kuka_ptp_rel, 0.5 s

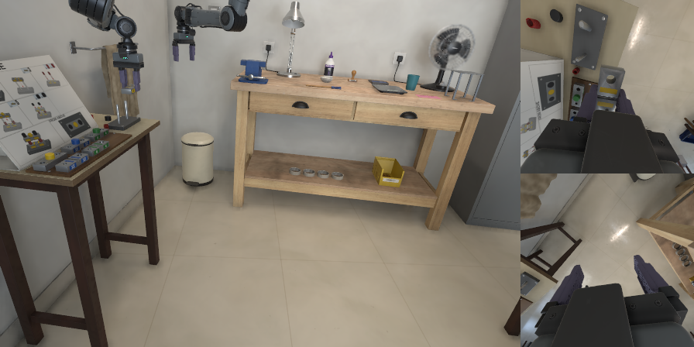R joints 12 1 4 84 1 -96 -5, 503 -283 1008, 0 0 -100, 0 -100 0, 94. L joints -6 30 -29 108 -81 -67 64, 245 193 951, 0 0 -100, -79 -61 0, 36. Torso joints 694. Base. Camera -895 884 1210, 53 -73 -42, -79 -61 7

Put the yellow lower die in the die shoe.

R: PTP_REL {A1 -0.10, A2 -0.02, A3 -0.01, A4 0.08, A5 0.01, A6 -0.01, A7 0.01}
L: PTP_REL {A1 -0.09, A2 0.06, A3 -0.01, A4 0.06, A5 0.05, A6 0.00, A7 -0.01}
L: GRIP(0.5)
SET_base({forward 71.3, left 17.8, turn_left -4.24})
